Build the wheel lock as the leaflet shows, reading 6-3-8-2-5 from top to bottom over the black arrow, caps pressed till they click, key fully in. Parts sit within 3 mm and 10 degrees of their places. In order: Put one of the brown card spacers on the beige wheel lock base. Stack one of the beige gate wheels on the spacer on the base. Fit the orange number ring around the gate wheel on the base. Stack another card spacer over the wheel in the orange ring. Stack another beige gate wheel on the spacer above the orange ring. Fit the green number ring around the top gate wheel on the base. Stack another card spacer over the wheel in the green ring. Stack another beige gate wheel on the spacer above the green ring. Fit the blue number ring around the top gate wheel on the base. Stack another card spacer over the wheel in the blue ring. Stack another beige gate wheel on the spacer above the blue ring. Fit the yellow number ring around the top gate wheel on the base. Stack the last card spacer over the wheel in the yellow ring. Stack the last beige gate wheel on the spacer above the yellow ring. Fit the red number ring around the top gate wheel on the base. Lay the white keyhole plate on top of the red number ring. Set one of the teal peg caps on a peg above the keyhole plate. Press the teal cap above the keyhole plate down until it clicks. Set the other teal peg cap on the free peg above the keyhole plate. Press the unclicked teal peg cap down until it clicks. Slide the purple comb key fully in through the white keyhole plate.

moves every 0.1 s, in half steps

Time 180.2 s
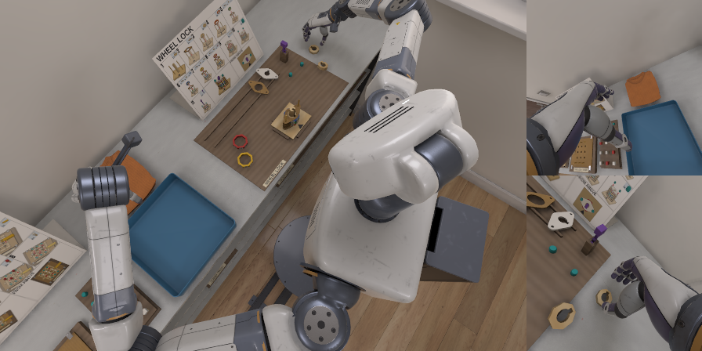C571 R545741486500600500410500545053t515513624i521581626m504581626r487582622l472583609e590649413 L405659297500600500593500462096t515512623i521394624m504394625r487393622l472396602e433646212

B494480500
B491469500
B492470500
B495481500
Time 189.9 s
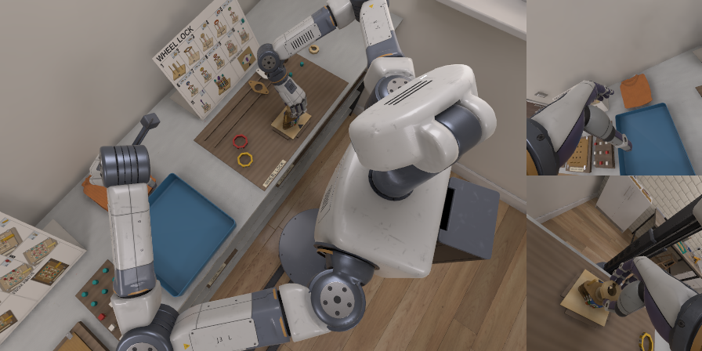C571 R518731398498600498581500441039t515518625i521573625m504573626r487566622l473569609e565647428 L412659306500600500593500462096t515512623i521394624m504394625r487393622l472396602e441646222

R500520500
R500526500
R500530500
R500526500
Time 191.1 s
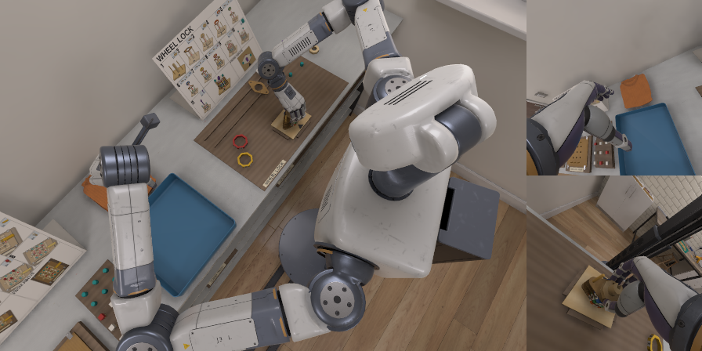C571 R518739398498600498581500441039t515519624i521573625m504573626r487566622l473569609e562649428 L412659306500600500593500462096t515512623i521394624m504394625r487393622l472396602e441646222

Rt500504500i500498500m500498500
Rt501500501i500501500m500499500
Rt501498501i500502500m500502500r500502500l500502500
Rt501496500i500504500m500504500r500505500l500505500
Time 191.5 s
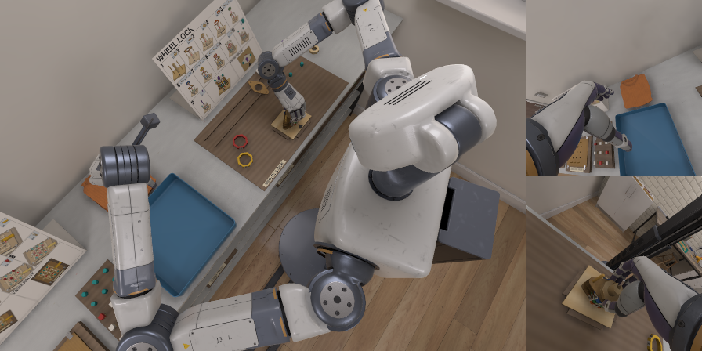C571 R518739398498600498581500441042t515517625i521574626m504573626r487567622l473569609e562649428 L412659306500600500593500462096t515512623i521394624m504394625r487393622l472396602e441646222

Rt500491500i500510500m500512500r500512500l500516500
Rt500488500i500514500m500514500r500518500l500517500
Rt500491500r500517500l501512500
Rt500496499
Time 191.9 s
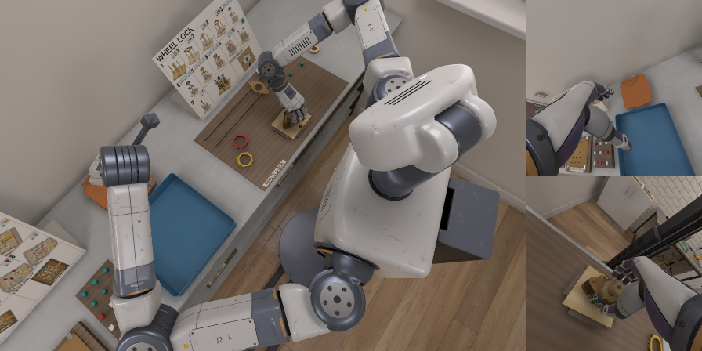C571 R518739398498600498581500441067t515506625i521587626m504587626r487585622l472587610e562649428 L412659306500600500593500462096t515512623i521394624m504394625r487393622l472396602e441646222

Ri500501500l500503499
hold
R500498500
hold
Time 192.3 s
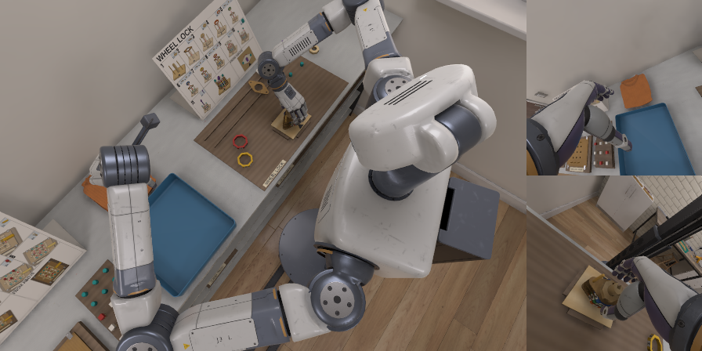C571 R518739398498600498581500441069t515505624i521588626m504589626r487589622l473590609e562649428 L412659306500600500593500462096t515512623i521394624m504394625r487393622l472396602e441646222

R498486499
R495464496500498500500
R479438479500490500500e487478501
R453418457500478500500e451470498
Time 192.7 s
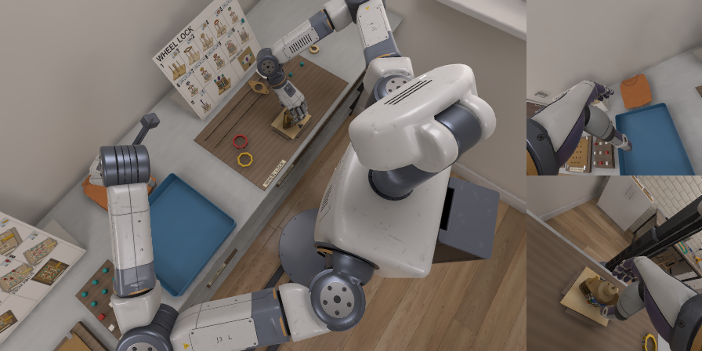C571 R517733397498600498582500443069t515505624i521588626m504589626r487589622l473590609e563648428 L412659307500600500593500462096t515512623i521394624m504394625r487393622l472396602e441647222

R422422430501464498500e397474489
R396446410503452499500e353480472
R377490393503444499500e313498447
R370538385503440499500e298522418 Le502502501
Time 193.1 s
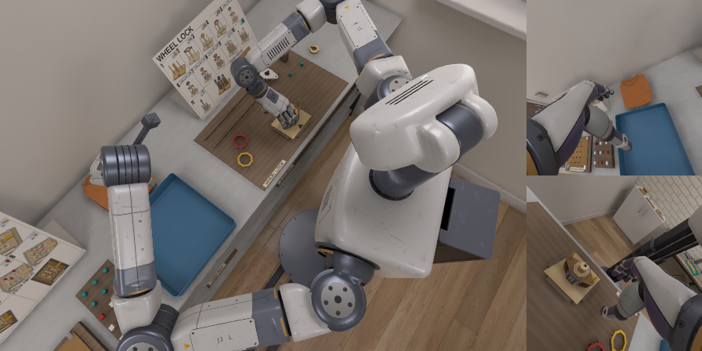C571 R500723382499600499595501468069t515505624i521588626m504589626r487589622l473590609e539644424 L412659306500600500593500462096t515512623i521394624m504394625r487393622l472396602e441647222

R371580386501440498500e308546395
R382606392500444500500e330564376
R404606411502454501500
R431590434501466503500
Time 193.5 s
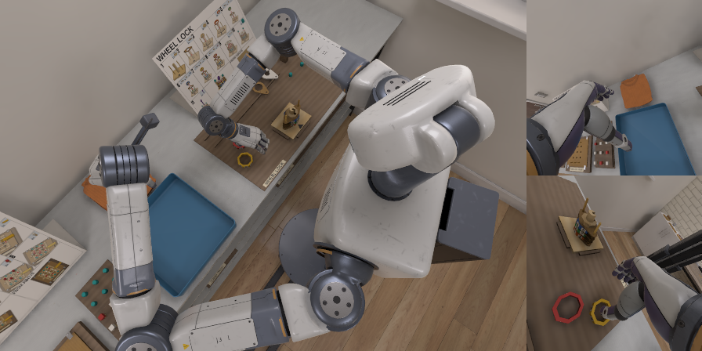C571 R477740361501600500600499504069t515505624i521588626m504589626r487589622l472590609e506654402 L412659306500600500593500462096t515512623i521394624m504394625r487393622l472396602e441646222

R458560462501478503500
R481530485
hold
hold
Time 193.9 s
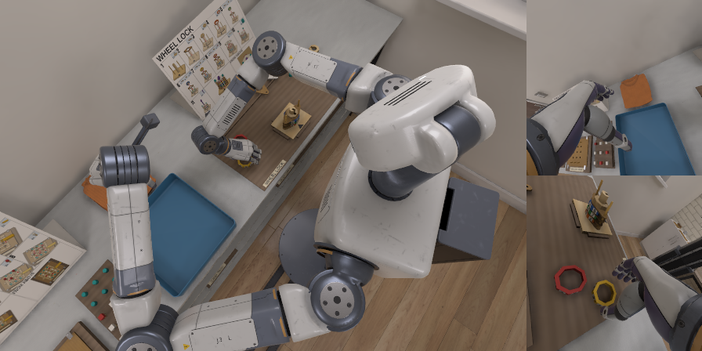C571 R471747356500600500599500513069t515505624i521588626m504589626r487589622l472590609e500660394 L412659306500600500593500462096t515512623i521394624m504394625r487393622l472396602e441646222

hold
R500504500
R498510499
R498518499
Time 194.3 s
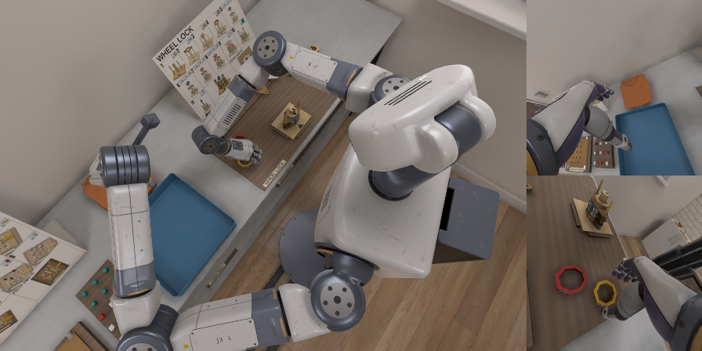C571 R472748356500600500599500513069t515505624i521588626m504589626r487589622l472590609e500660394 L412659306500600500593500462096t515512623i521394624m504394625r487393622l472396602e441646222

R498524499
R500526500
R500526500499500502500
R500522500
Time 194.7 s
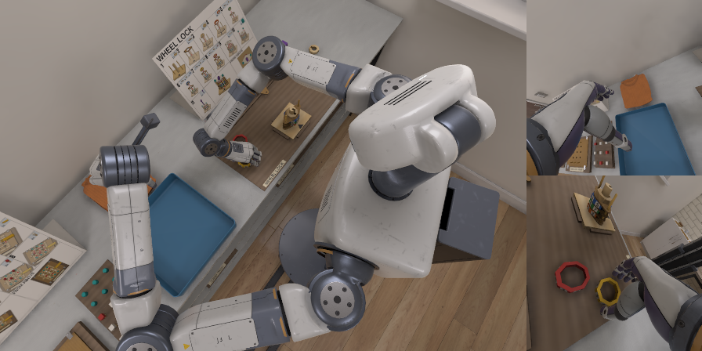C571 R471752356500600500599500513069t515505624i521588626m504589626r487589622l472590609e500663393 L412659306500600500593500462096t515512623i521394624m504394625r487393622l472396602e441646222

R499516502
hold
hold
hold
Rt500507501i500495500m500494500r500494500l500494501
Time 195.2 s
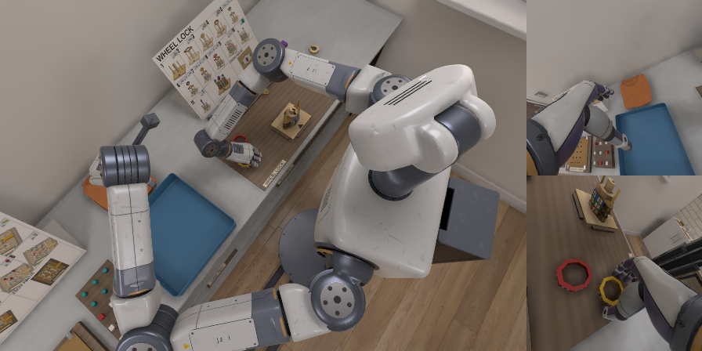C571 R471754356499600500599501513069t515505624i521588626m504589626r487589622l472590609e500664392 L412659306500600500593500462096t515512623i521394624m504394625r487393622l472396602e441646222

Ri500490500m500490500r500490500l500493501
Rt500506500m500495499r500495500
Rt500504500m500495500r500495500l500496500
Rt500503500i500501500m500499500r500496500l500495500
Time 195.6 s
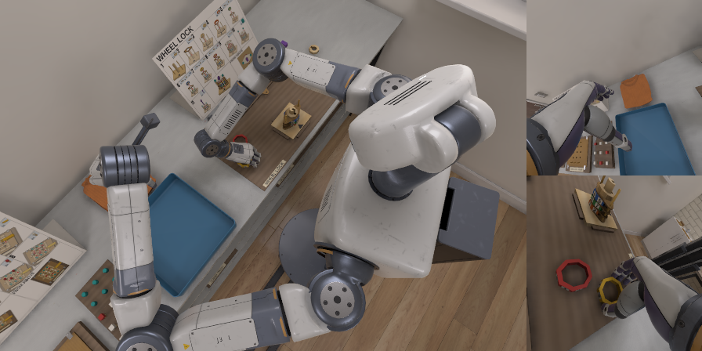C571 R471754356499600500599501513056t515510624i521581626m504581625r487581622l473583610e500664392 L412659306500600500593500462096t515512623i521394624m504394625r487393622l472396602e441646222

Rt500507500i500499500m500498500
hold
Rt500507499i500496499m500497499r500497500l500498500
Ri500495499m500496499
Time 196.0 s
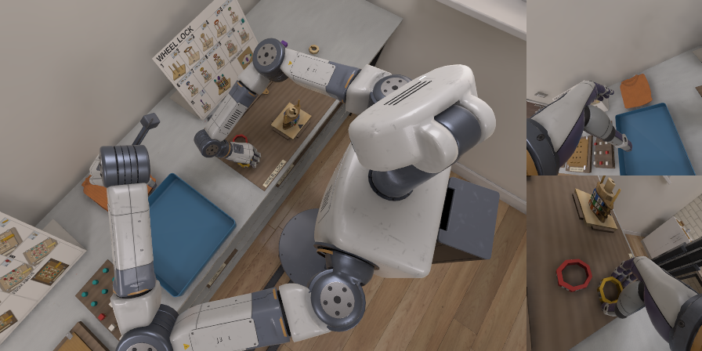C571 R471754356499600500599501513055t515512624i521581625m504581626r487576622l472578610e500664392 L412659306500600500593500462096t515512623i521394624m504394625r487393622l472396602e441646222

hold
Rt500507500
hold
R502496501500504500500
R505490504500510500500
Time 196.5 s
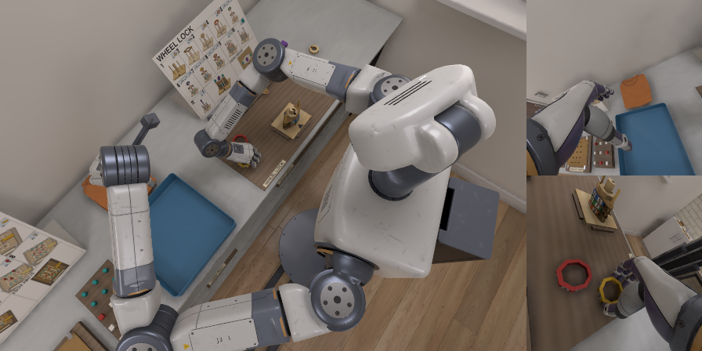C571 R471754356499600500599501513055t515511625i521581625m504581625r487575622l472577610e500664393 L412659306500600500593500462096t515512623i521394624m504394625r487393622l472396602e441646222

R513478510500522500500
R520464518500536500500e529474544
R526448525500554500500e542468558
R533438530498566499500e563462574
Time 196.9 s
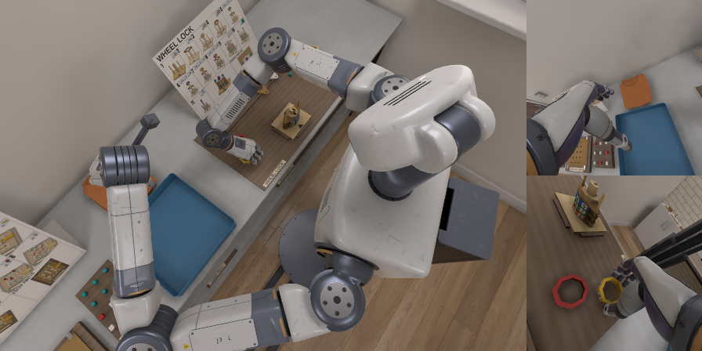C571 R475748359499600500600501491055t515511625i521581625m504581625r487575622l472577610e505660400 L412659306500600500593500462096t515512623i521394624m504394625r487393622l472396602e441646222

R541432536498580499500e586462587
R547428541498590499500e606462591
R551428547500598500500e625464589
R557430549500606500500e649464584
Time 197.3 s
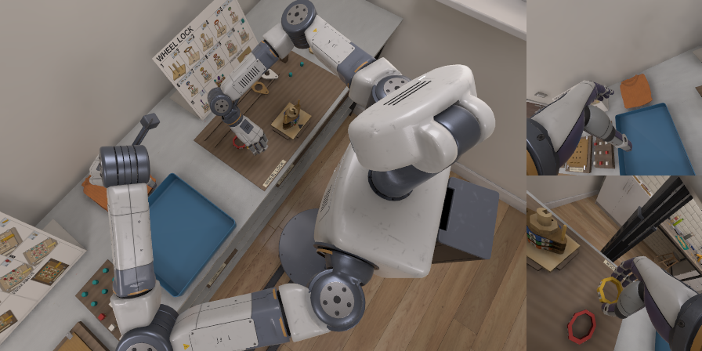C571 R483735366499600500580501440055t515511625i521581625m504581625r487575622l472577610e523653416 L412659306500600500593500462096t515512623i521394624m504394625r487393622l472396602e441646222

R560436553500612500500e666464574 Le500502500
R562446552498614499500e680470558
R561460554498618499500e691482539
R561472554498618499500e695488519
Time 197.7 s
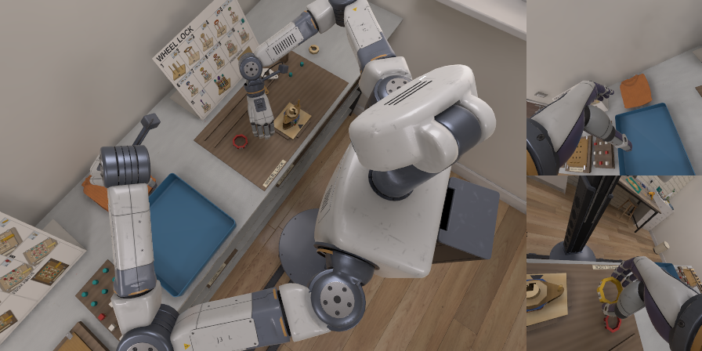C571 R494724376500600501518501402055t515511625i521581625m504581625r487575622l472577610e556648428 L412659306500600500593500462096t515512623i521394624m504394625r487393622l472396602e441647222

R561486556500618500500e689492499
R560496551500614500500
R557498549500612500500
R556500547500606500500
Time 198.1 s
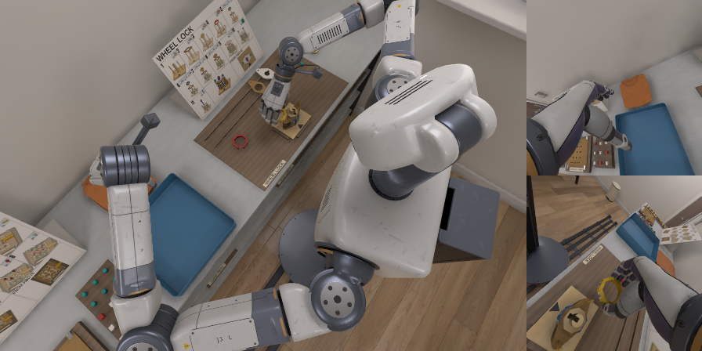C571 R505723386500600501445501416055t515511625i521581625m504581625r487575622l472577610e590647425 L412659307500600500593500462096t515512623i521394624m504394625r487393622l472396602e441646222

R550500544499596502500t501508499i500497500
R544502539499588502500e605500446
R539516535500578500500
R533538530500566500500
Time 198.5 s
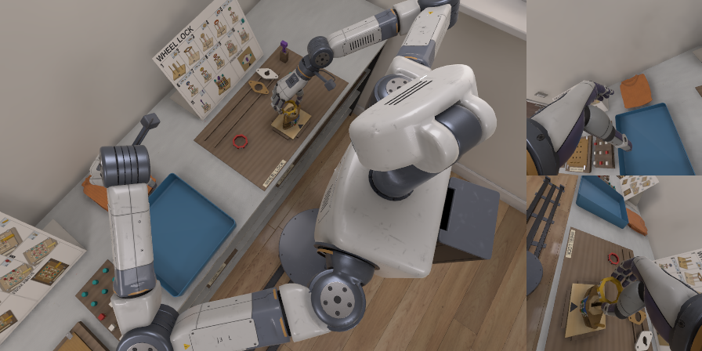C571 R514723394500600500408500461054t516512624i521581625m504581625r487575622l472577610e611647416 L412659306500600500593500462096t515512623i521394624m504394625r487393622l472396602e441646222

R524554524501550498500
R517558516500534500500
R509542510500520500500
R505524504
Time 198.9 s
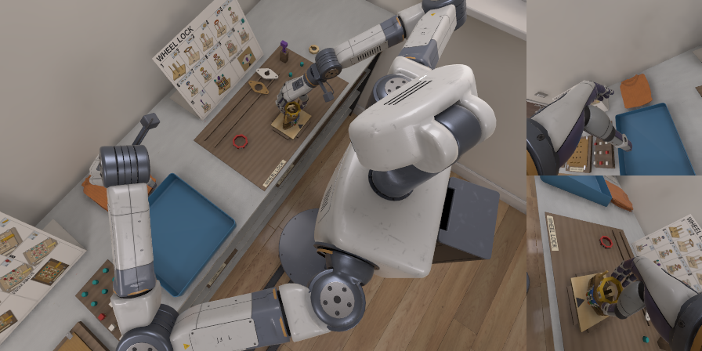C571 R518733397500600500401500485054t516512624i521581625m504581625r487575622l472577610e613646415 L412659306500600500593500462096t515512623i521394624m504394625r487393622l472396602e441646222

hold
hold
hold
hold
hold
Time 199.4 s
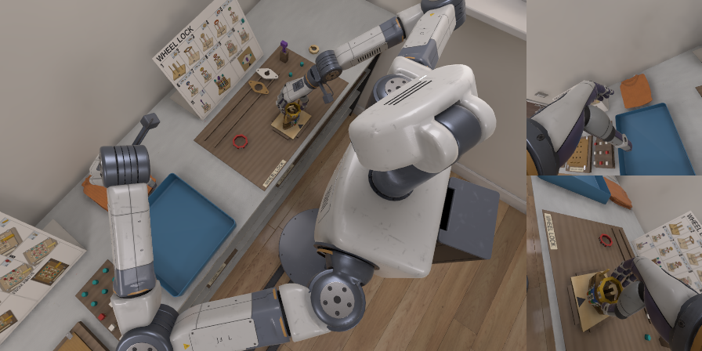C571 R518734397500600500401500487054t516512624i521581625m504581625r487575622l472577610e613647415 L412659306500600500593500462096t515512623i521394624m504394625r487393622l472396602e441646222

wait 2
R498502499501498498500
R496506498
R496508500
R497508501
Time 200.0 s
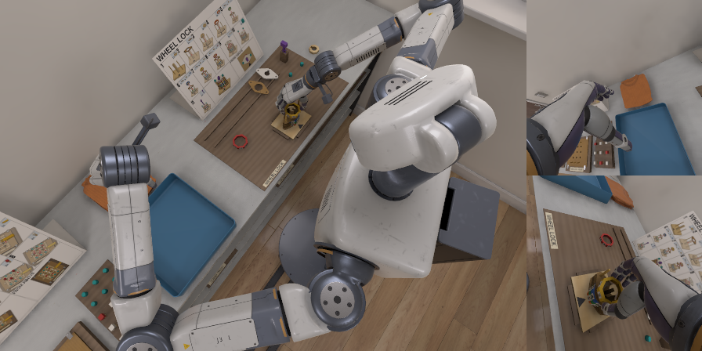C571 R517735397501600501401501486054t516512624i521581625m504581625r487575622l472577610e611647416 L412659306500600500593500462096t515512623i521394624m504394625r487393622l472396602e441646222

R499506502502500501500
R500508500
R500508500
R500510500
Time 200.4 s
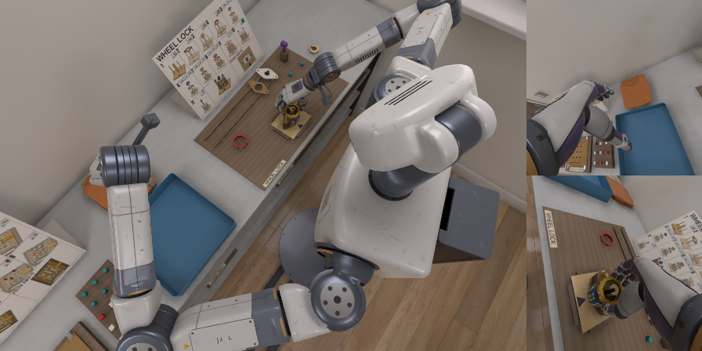C571 R517736397501600501401501486054t516512624i521581625m504581625r487575622l472577610e610647416 L412659306500600500593500462096t515512623i521394624m504394625r487393622l472396602e441646222

R500510500
R500510500
R500510500t499507500i500496500m500496499
R500508500
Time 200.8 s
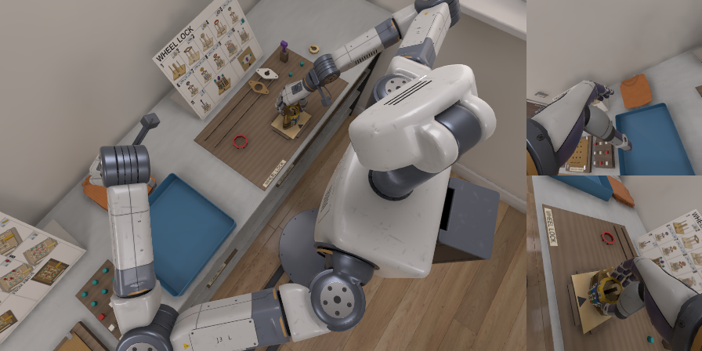C571 R517738397501600501401501486054t516512624i521581625m504581625r487575622l472577610e609647417 L412659306500600500593500462096t515512623i521394624m504394625r487393622l472396602e441646222

R500506500
R500504500
hold
hold
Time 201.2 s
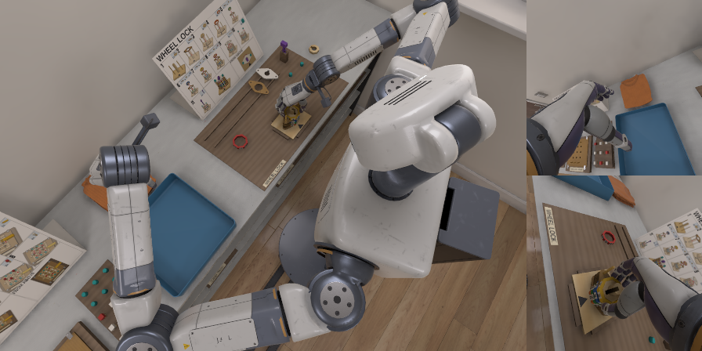C571 R517739397501600501401501486055t515511624i521581625m504581625r487575622l472577610e609647417 L412659306500600500593500462096t515512623i521394624m504394625r487393622l472396602e441646222

hold
Rt500504500i500498500m500498500
Rt500499500i500499500m500499500
Rt500498500i500502500m500502500r500502500l500502500
Rt500496500i500505500m500504500r500505500l500505500
Rt500496500i500505500m500505500r500506500
Rt500497500i500504500m500504500r500509500l500508500
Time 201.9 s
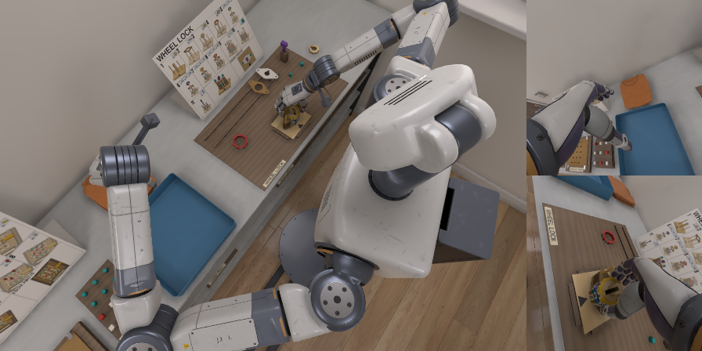C571 R517739397501600501401501486064t515507625i521585625m504585625r487580622l472582610e609647417 L412659306500600500593500462096t515512623i521394624m504394625r487393622l472396602e441646222

Rt500499500r500508500l500507500
hold
hold
R500498500l500501500
R500486500t500501500
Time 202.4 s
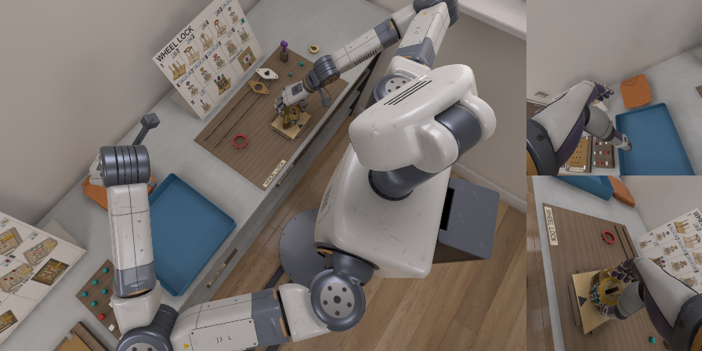C571 R517739397501600501401501486066t515506624i521587625m504586625r487587622l472589609e609647417 L412659306500600500593500462096t515512623i521394624m504394625r487393622l472396602e441646222

R500468500
R495444506500496500500
R486422518500490500500
R468426543502476501500
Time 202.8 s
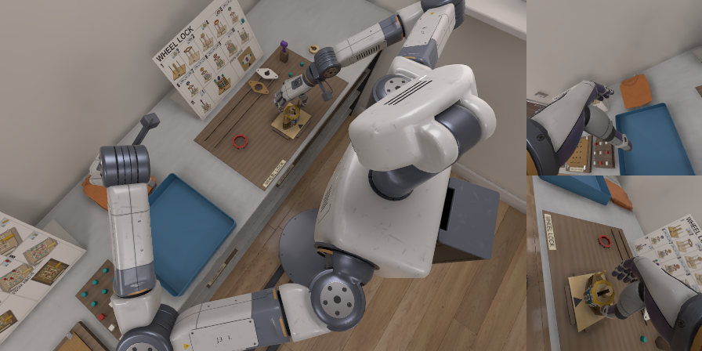C571 R516730399501600502401501483065t515507624i521587625m504586625r487587622l472588609e613646415 L412659306500600500593500462096t515512623i521394624m504394625r487393622l472396602e441646222

R447448570502460501500
R426490596504448502500
R415532607503442503500
R412566610503440503500
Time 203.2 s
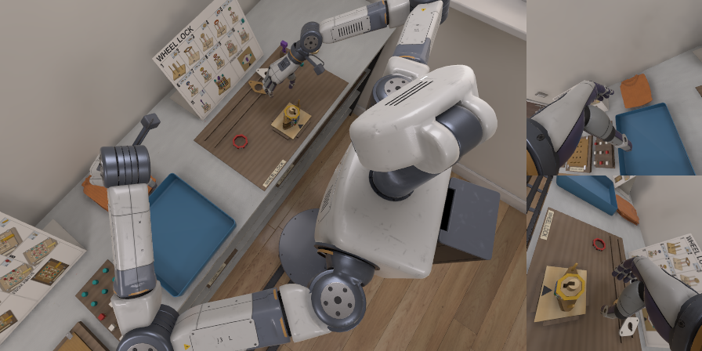C571 R505726414499600503411501455065t515507624i521587625m504586625r487587622l472588609e601646421 L412659306500600500593500462096t515512623i521394624m504394625r487393622l472396602e441646222

R416584605502442505500
R423592599504444506500
R436584585504454506500
R450570568504464506500e383544502
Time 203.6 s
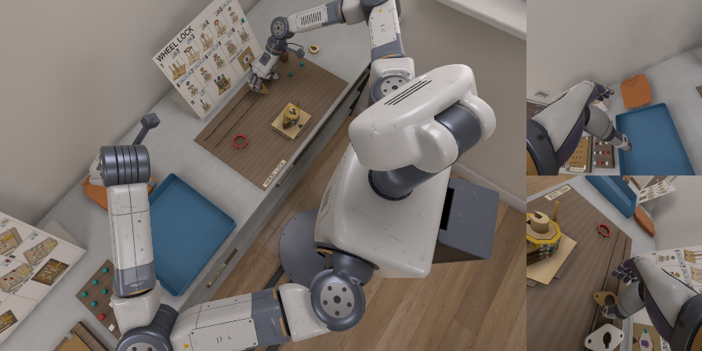C571 R490742433495600503432499427065t515507624i521587625m504586625r487587622l472588609e572653428 L412659306500600500593500462096t515512623i521394624m504394625r487393622l472396602e441646222

R470542542503480503500
hold
hold
hold
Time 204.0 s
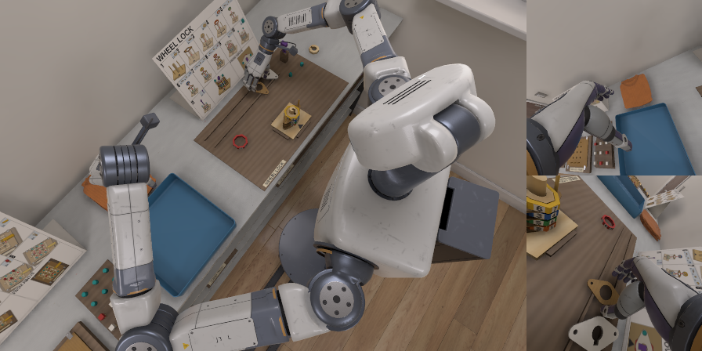C571 R486747438493600503439499421065t515507624i521587625m504586625r487587622l472588609e563657427 L412659307500600500593500462096t515512623i521394624m504394625r487393622l472396602e441646222

R502500501
hold
hold
hold
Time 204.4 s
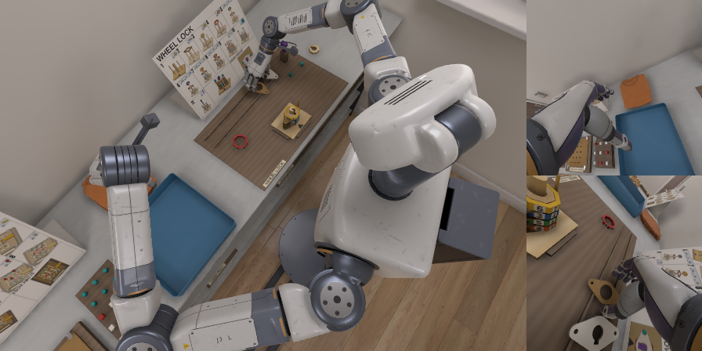C571 R486747438493600504439499421065t515507624i521587625m504586625r487587622l472588609e563656427 L412659307500600500593500462096t515512623i521394624m504394625r487393622l472396602e441646222

hold
R498504499500498500500t500502500i500498500m500498500r500498500l500499500
R496510498t500504500m500499500l500498500
R496518498t500502500i500498500m500498500
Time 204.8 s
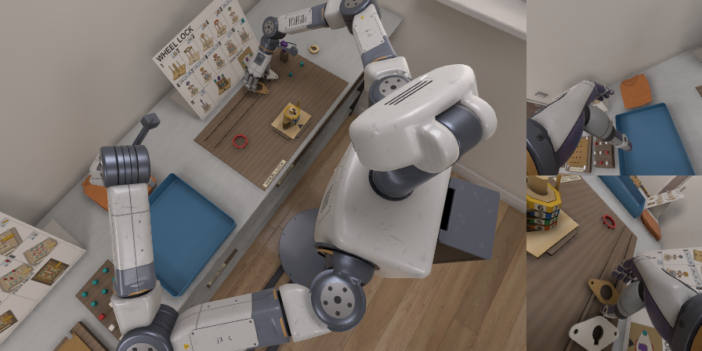C571 R486748438493600504439499420062t515508624i521585625m504585625r487586622l473585610e562657427 L412659306500600500593500462096t515512623i521394624m504394625r487393622l472396602e441646222

R497522501t500504500i500498500
R497524501t500499500i500499500
R498526499t500499500
R499522502t500499500
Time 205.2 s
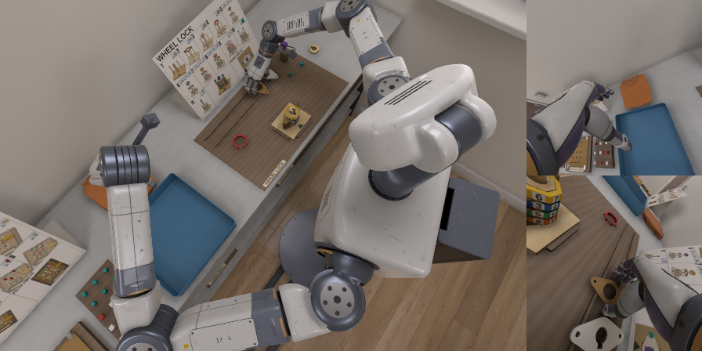C571 R485752438493600504439499420060t515510625i521584625m504584625r487585622l473583611e560660427 L412659306500600500593500462096t515512623i521394624m504394625r487393622l472396602e441646222

R500516500
R499508502e501510498
Re503508499
R500500500
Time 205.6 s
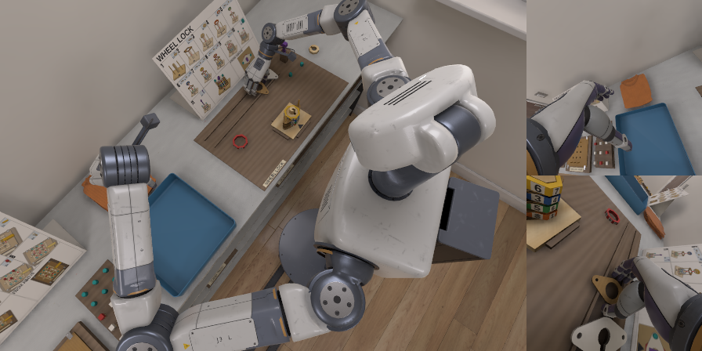C571 R485754438493600504439499420060t515509624i521584625m504584625r487585622l473583611e559662426 L412659306500600500593500462096t515512623i521394624m504394625r487393622l472396602e441647222

hold
hold
Rt500505500i500495500m500495500r500495500l499496498
hold
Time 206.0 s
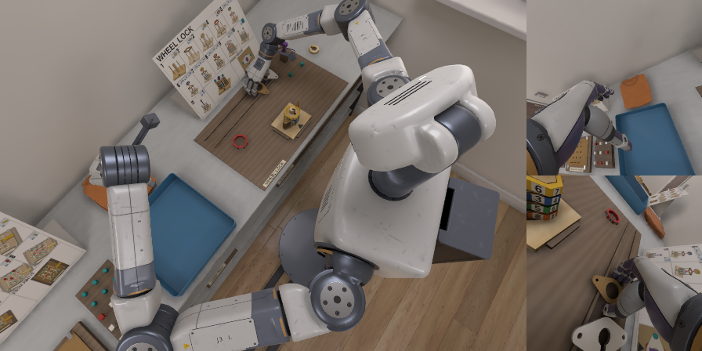C571 R485754438493600504439499420055t515512625i521581625m504582625r487583622l473580611e560662426 L412659306500600500593500462096t515512623i521394624m504394625r487393622l472396602e441646222

Rt500505500i500495500m500495500r500495500
Rt500504500i500496500m500496500r500495500
Ri500498500m500499500r500494500l500498500
Rt500507499i500497499
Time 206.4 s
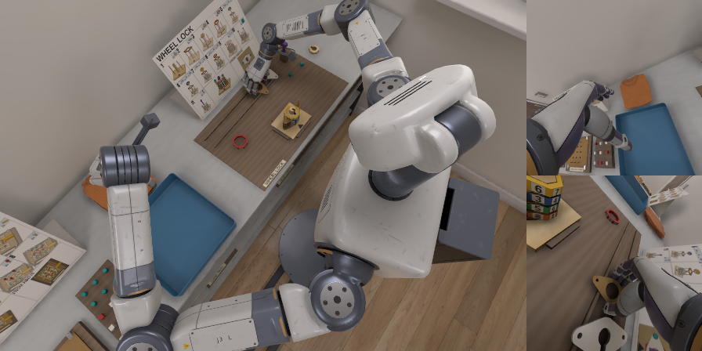C571 R485754438493600504439499420050t515514625i521578626m504579626r487577622l472578609e560662426 L412659306500600500593500462096t515512623i521394624m504394625r487393622l472396602e441646222

Rm500499499r500498500
Rt500508499i500495499m500497499r500499500l500498500
Ri500495500m500496499l500498500
hold
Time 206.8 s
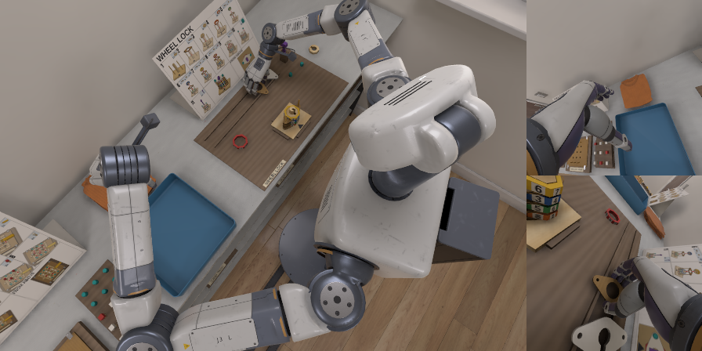C571 R485754438493600504439499420049t515515624i521578625m504579625r487575622l472575609e560662426 L412659306500600500593500462096t515512623i521394624m504394625r487393622l472396602e441646222

hold
R509482489500486500500
R522458475500470500500
R540424454502446501500m500497500r500498500
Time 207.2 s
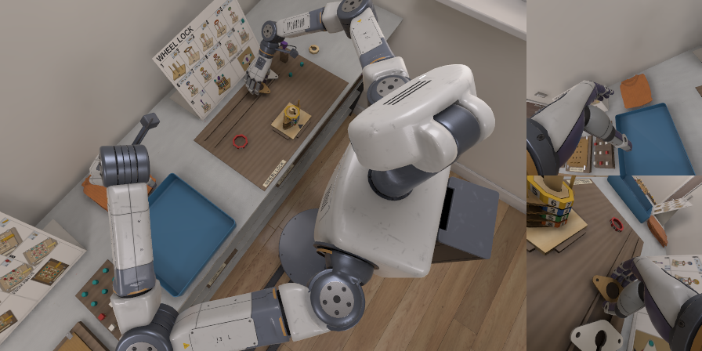C571 R488750435492600503449499414049t515515624i521578625m504579625r487575622l472575609e561660427 L412659307500600500593500462096t515512623i521394624m504394625r487393622l472396602e441646222

R555402435500426500500
R570388417500404500500
R581388407500390500500e535456505
R584406404501384498500
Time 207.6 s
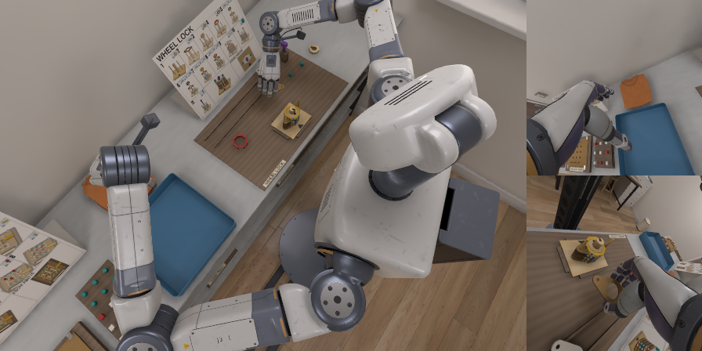C571 R500730420490600499509500400049t515515624i521578625m504579625r487573622l472575609e570652428 L412659306500600500593500462096t515512623i521394624m504394625r487393622l472396602e441646222

R583430401499384497500
R578470408499390497500
R569502419499404497500
R552526438499426497500
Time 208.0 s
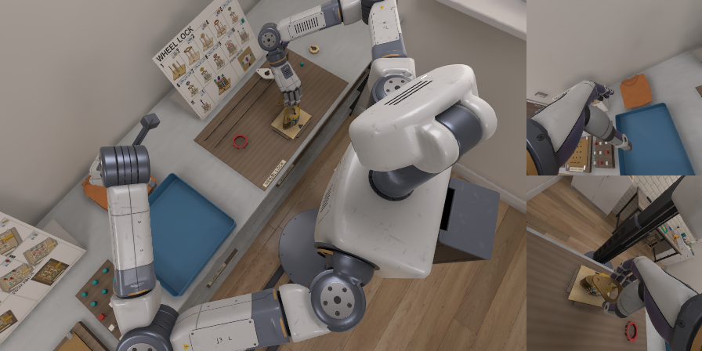C571 R515724403493600494569501428049t515515624i521578625m504579625r487573622l472575609e573649428 L412659306500600500593500462096t515512623i521394624m504394625r487393622l472396602e441646222

R535536456497450497500
R519528478499474497500
hold
hold
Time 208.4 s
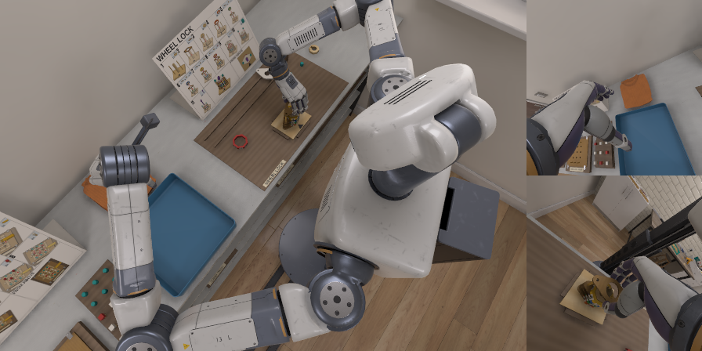C571 R518729399496600493580499440049t515515624i521578625m504579625r487573622l472575609e571651428 L412659306500600500593500462096t515512623i521394624m504394625r487393622l472396602e441646222

R500500500498500499500t501507499
hold
hold
hold
R501500498499500502500
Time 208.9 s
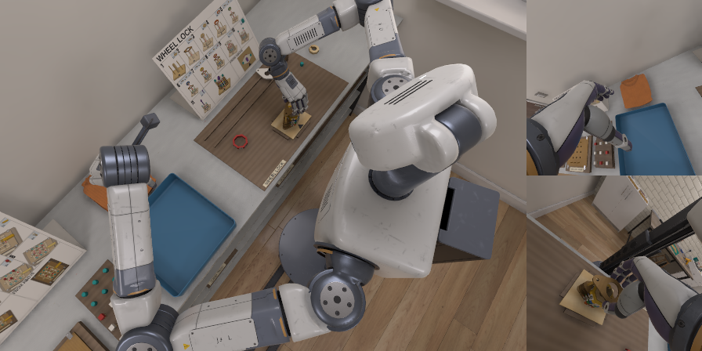C571 R518729399496600492580499440049t515515624i521578625m504579625r487573622l472575609e570651428 L412659306500600500593500462096t515512623i521394624m504394625r487393622l472396602e441646222

R502502496497502503500
R502504496497502503500
R501506498497502503500
R501506498
